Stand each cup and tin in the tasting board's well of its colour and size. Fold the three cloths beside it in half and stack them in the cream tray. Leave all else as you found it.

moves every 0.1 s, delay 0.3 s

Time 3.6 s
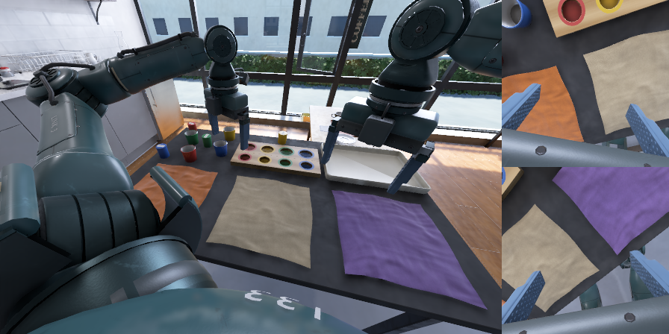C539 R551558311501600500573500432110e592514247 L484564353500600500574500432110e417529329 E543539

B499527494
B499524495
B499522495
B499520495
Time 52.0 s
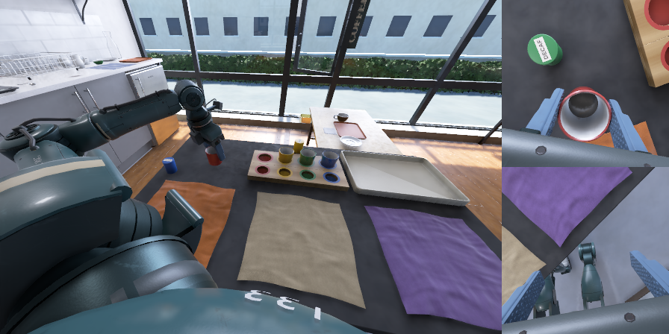C539 R589558258501600500573500432110e621522192 L471589371516597518573500432055e401549318 E543539

L534500511500503500500
L535500510500503500500
L535500510e528485518
L535500511501502499500e530485517
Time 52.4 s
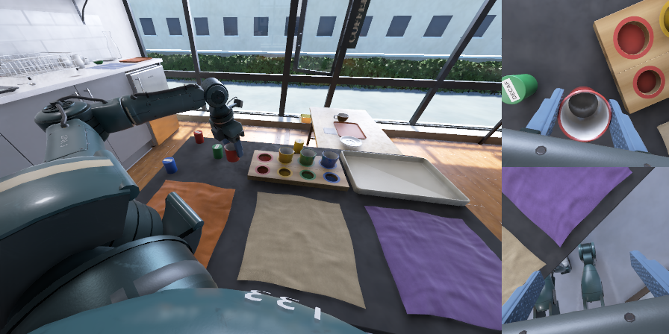C539 R589558258501600500573500432110e621522192 L487589376517597517570500429055e411542329 E543539

L534500511501503500500
L532503510
L527506509500501500500
L521507507500501499500
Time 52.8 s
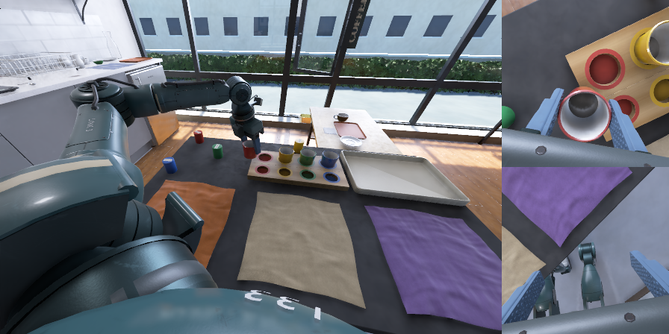C539 R589558258501600500573500432110e621522192 L502589381518597516568500426055e424536337 E543539

L513505504
L508503502
hold
L501500501500501500500
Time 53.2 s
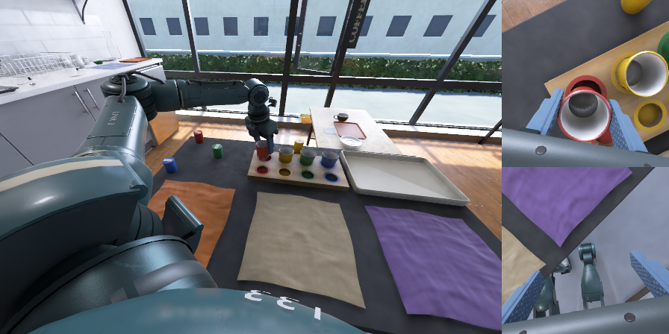C539 R589558258501600500573500432110e621522192 L513592385518597516566500425055e436533342 E543539

hold
hold
L499502499
L499503498
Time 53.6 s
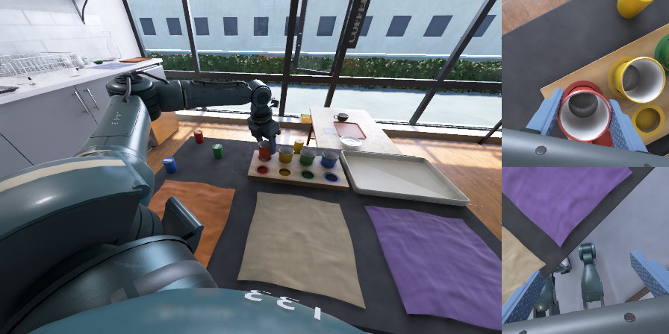C539 R589558258501600500573500432110e621522192 L515592385519597516566499424055e438533343 E543539

L499504499
L500505500
L500506500
L500506500
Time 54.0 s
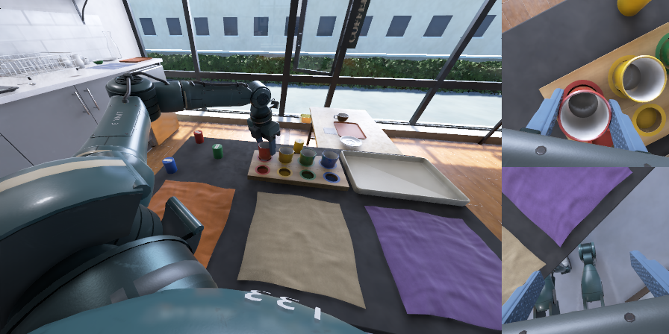C539 R589558258501600500573500432110e621522192 L515593385519597516565499424055e438534343 E543539

L500505500
L500504500
L500503500
L500502500
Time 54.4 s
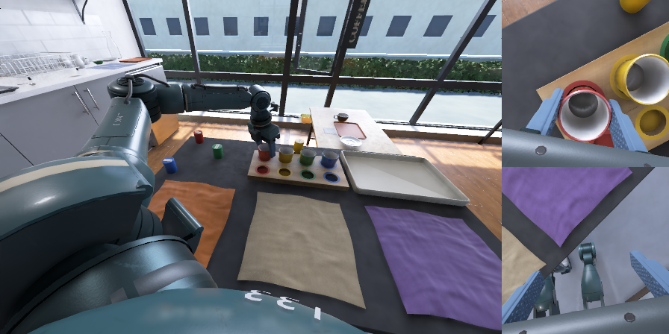C539 R589558258501600500573500432110e621522192 L515596385519597516565499424055e438534343 E543539

L500501500
hold
hold
L500500500500500500513
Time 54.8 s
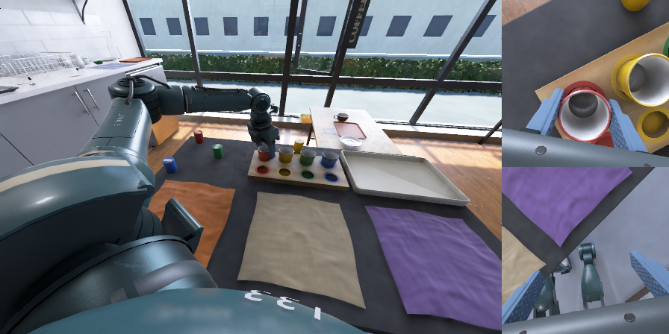C539 R589558258501600500573500432110e621522192 L515597385519597516566500424055e438535343 E543539

hold
hold
hold
hold
hold
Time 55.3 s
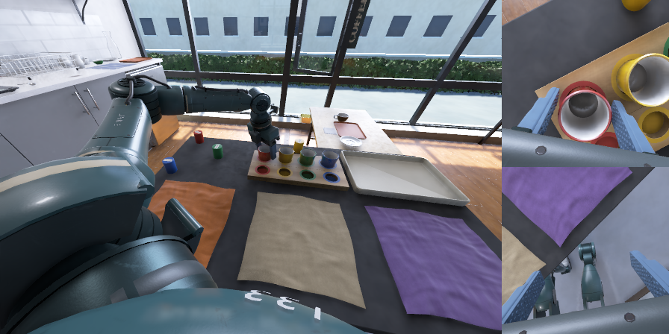C539 R589558258501600500573500432110e621522192 L515597385519597516566500424068e438535343 E543539

L500497500
L500492500
L500484500e498492498
L498477500
L488474498500498500500
L475477496500496500500
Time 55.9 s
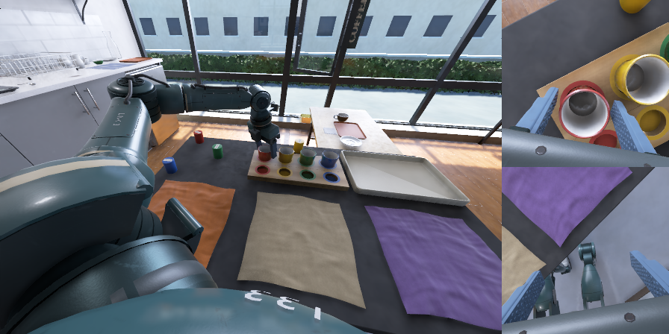C539 R589558258501600500573500432110e621522192 L515594385519597516566499424068e438535343 E543539

L466485495500495500500
L461494494500495500500
L458499494500495501500
L458500493500495501497
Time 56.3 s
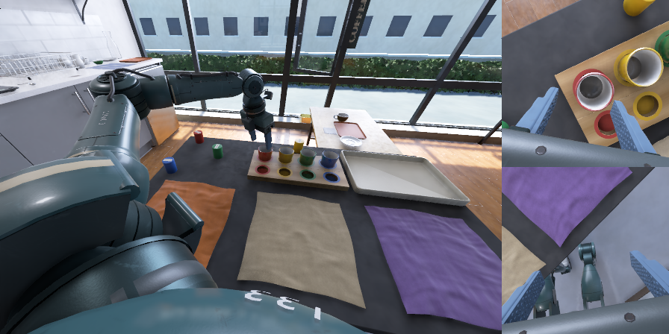C539 R589558258501600500573500432110e621522192 L507584384519597517568499427068e432532341 E543539

L458500493500495500500
L458500493500495500500
L458501494500495501500
L459500494500496501496
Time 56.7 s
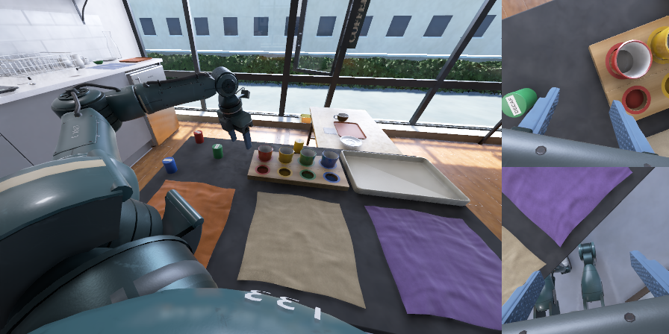C539 R589558258501600500573500432110e621522192 L489583380517597518574500433065e417538333 E543539

L459500493500496500500
L458501493500496500500e481522475
L458501494499496500500e483522475
L459501494499496500497
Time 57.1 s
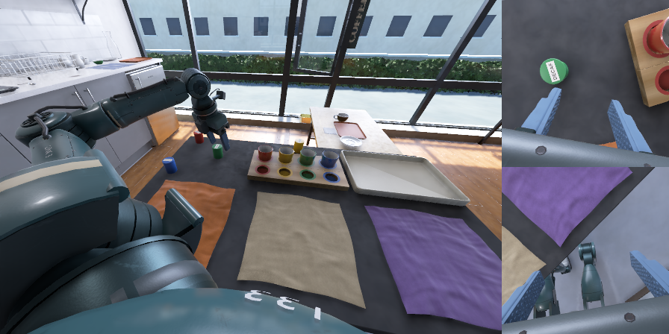C539 R589558258500600500573500432110e621522192 L470583377515597520578500438061e405545323 E543539

L458501493500495501500
L458501493500495501500
L459503494500496501500
L460505494500496501500
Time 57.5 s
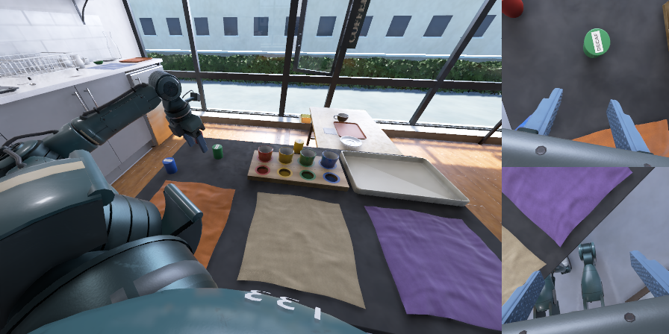C539 R589559258501600500573500432110e621522192 L451584374515597520582499443058e397555312 E543539

L467508495500497500500e494513480
L476511496500498500500
L485509498
L491506499500499501500
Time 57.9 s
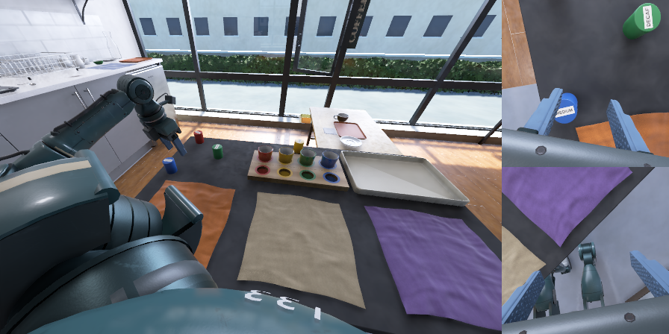C539 R589559258501600500573500432110e621522192 L433586371512597521586500449058e393561301 E543539

L496503499
L499501500
hold
hold
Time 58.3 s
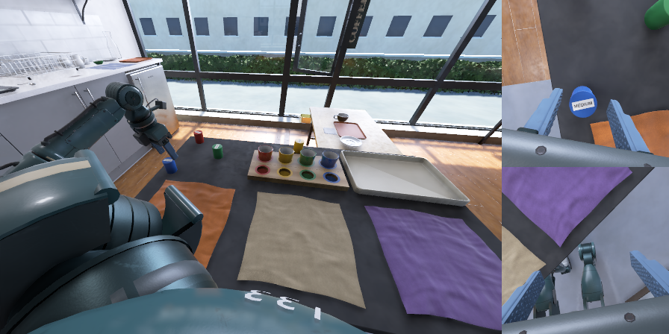C539 R589558258501600500573500432110e621522192 L427589370512597521587500450058e391564295 E543539

L500502500
L500506500
L500512499
L501517499500500499500
L500519499e500507494
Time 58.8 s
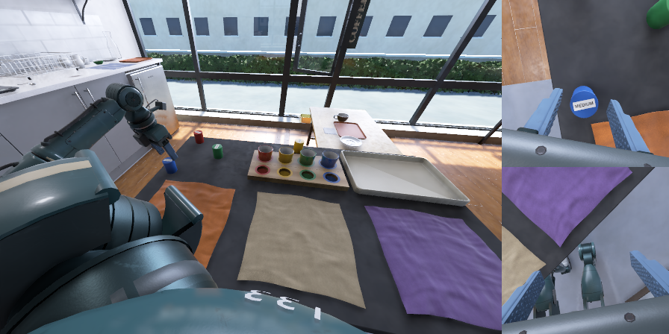C539 R589558258501600500573500432110e621522192 L427590370512597521587500450058e391564295 E543539

L499518499
L500513499
L500508499
hold
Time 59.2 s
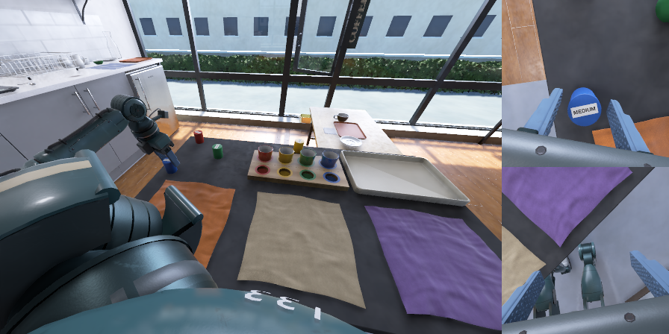C539 R589558258501600500573500432110e621522192 L427597370512597521587500450058e391565293 E543539

L500501500
hold
hold
L500500500500500500495
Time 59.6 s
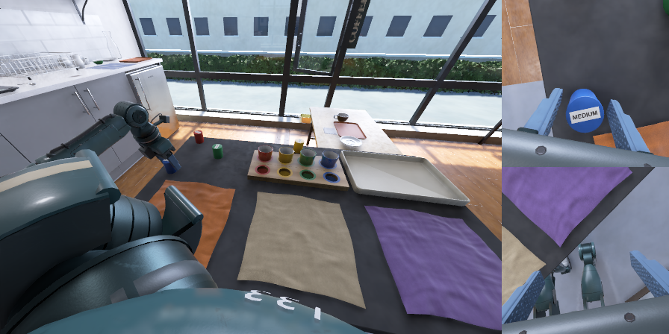C539 R589558258501600500573500432110e621522192 L427601369513597521587500450058e391566292 E543539

hold
L500500500500500500495
hold
L500500500500500500495
hold
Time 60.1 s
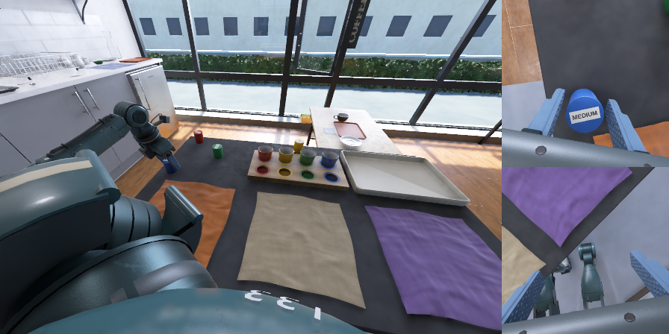C539 R589558258501600500573500432110e621522192 L427601369513597521587500450049e391566292 E543539

L500500500500500500495
hold
L500500500500500500495
hold
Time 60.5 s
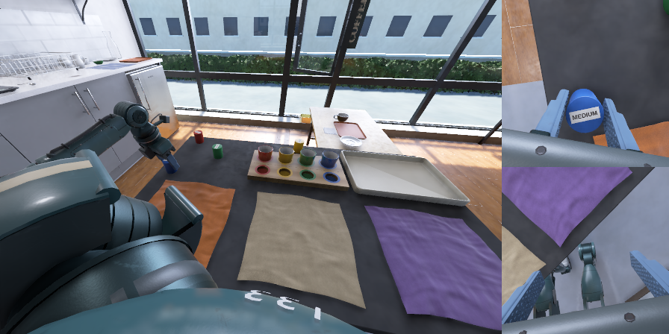C539 R589558258501600500573500432110e621522192 L427601369513597521587500450039e391566292 E543539

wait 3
L500500500500500500505
hold
hold
L500497500
L500492500
L500486500
L503481500
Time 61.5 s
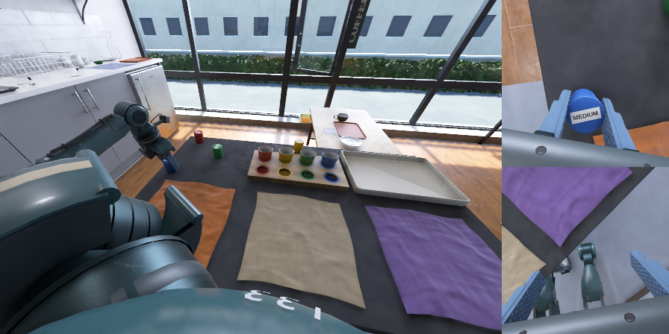C539 R589558258501600500573500432110e621522192 L427600369513597521587500450038e391566292 E543539

L514480499500501500500
L525483498e504497514
L532490496500502500500
L536496496
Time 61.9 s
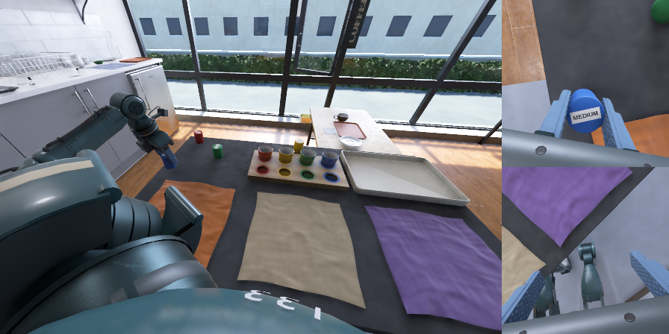C539 R589558258501600500573500432110e621522192 L428594369513597522587500450038e391565293 E543539

L536500496
L536500496500501499500
L536500496500502499500
L536500496e509491520
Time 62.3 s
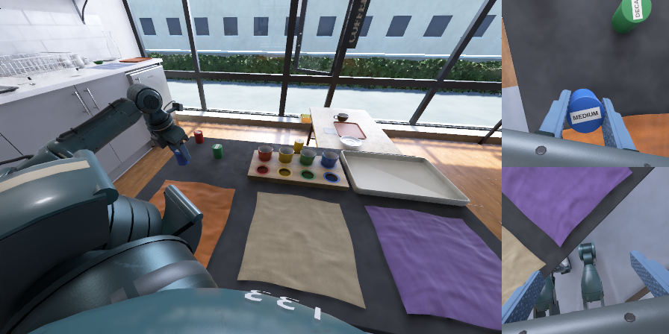C539 R589558258501600500573500432110e621522192 L443590368513597521586500448038e392562300 E543539

L536500496500501500500e511490522
L536500496500501500500
L536500496
L536500496500501499500
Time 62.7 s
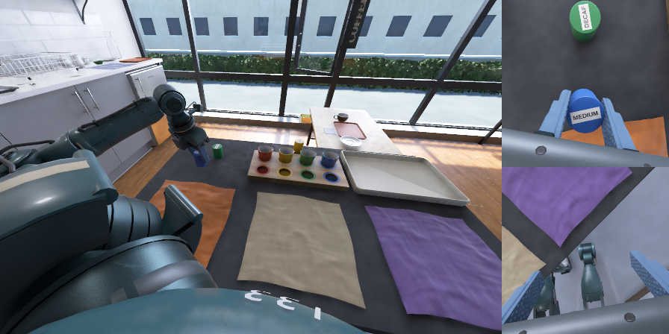C539 R589558258501600500573500432110e621522192 L459590367513597521585500447038e395557308 E543539

L536500496500502500500
L535500496
L536500496
L536500496500501499500
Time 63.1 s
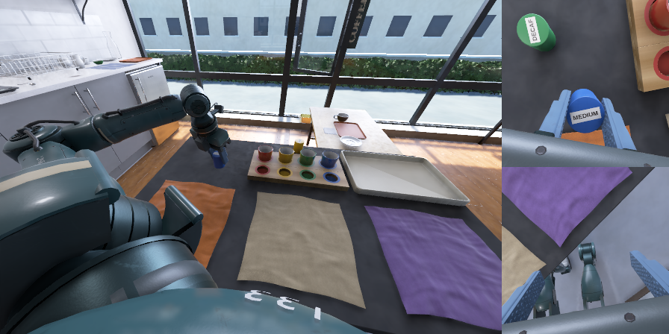C539 R589558258501600500573500432110e621522192 L475590365514597521584500446038e401550318 E543539

L536500496
L535500496
L536500497500501500500e530481519
L536500497e530481517
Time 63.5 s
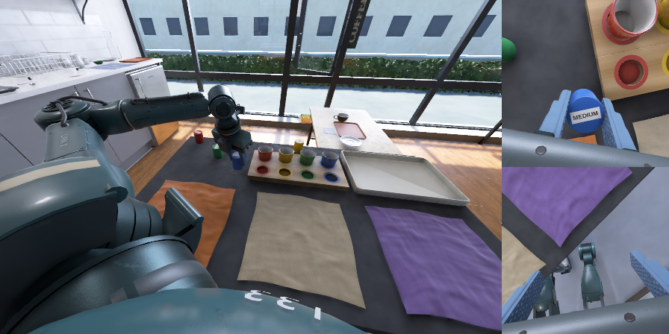C539 R589558258501600500573500432110e621522192 L491590363514597521583500444038e411542329 E543539

L536499497e531483515
L535500496500501499500
L536500496
L536500496500501500500
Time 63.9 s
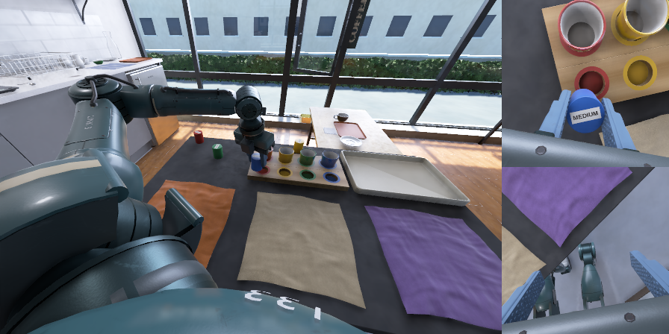C539 R589558258501600500573500432110e621522192 L507590362514597521583500444038e424534337 E543539

L536500496
L536500497500501500500
L536499497
L536500496500501499500e535491502
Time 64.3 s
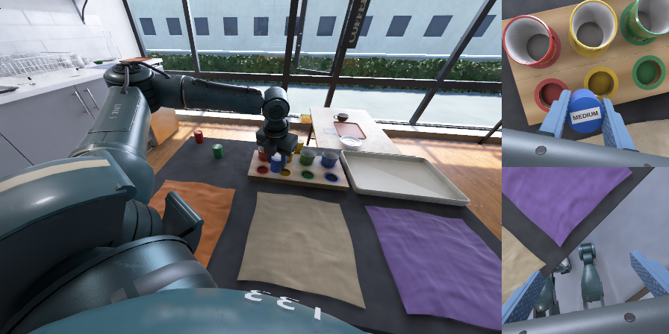C539 R589558258501600500573500432110e621522192 L524590360514597521582500443038e440528343 E543539

L536500496500502499500e535494501
L536499496e535497500
L535500497500501500500
L536500497501501500500
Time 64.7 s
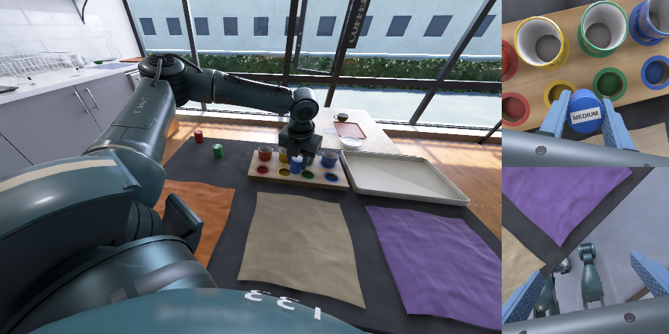C539 R589558258501600500573500432110e621522192 L540590359515597520581500441038e456525345 E543539

L536502496501502500500
L535503496
L529505497500501499500
L522506498500501499500
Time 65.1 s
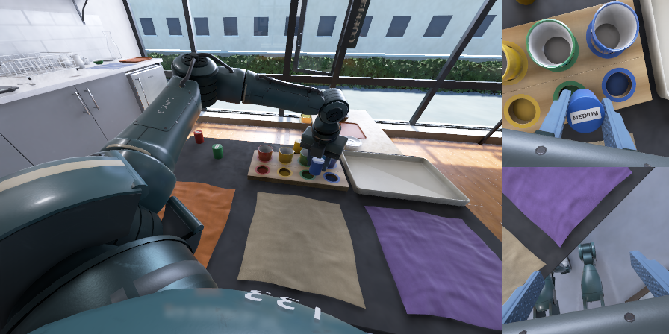C539 R589558258501600500573500432110e621522192 L556590357515597520580500440038e472525345 E543539

L514505499500501500500
L509503499
hold
L501500500
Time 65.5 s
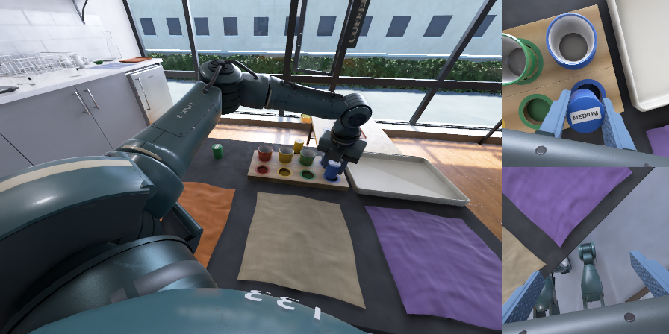C539 R589558258501600500573500432110e621522192 L568593356515597520579500438038e485527343 E543539

hold
hold
L499501501
L499503502
L499505501
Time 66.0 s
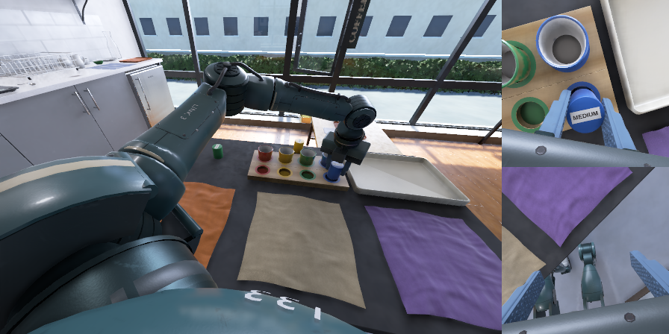C539 R589558258501600500573500432110e621522192 L569593356515597520579500438038e487528342 E543539

L500505500
L500505500e501498499
L500506500
L500505500
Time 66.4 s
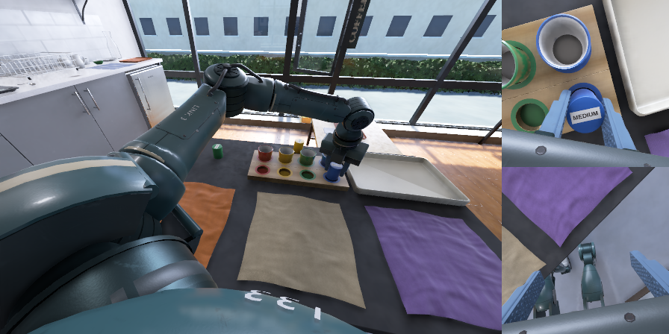C539 R589558258501600500573500432110e621522192 L569595357515597520579500438038e487529342 E543539

L500505500
L500503500
L500502500
hold
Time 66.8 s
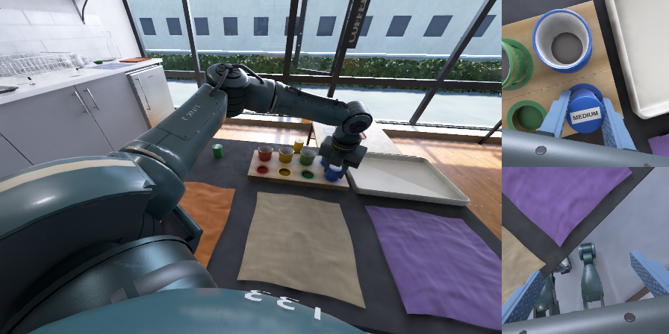C539 R589558258501600500573500432110e621522192 L569597357515597520579500438038e487529342 E543539

L500501500
hold
hold
L500500500500500500513
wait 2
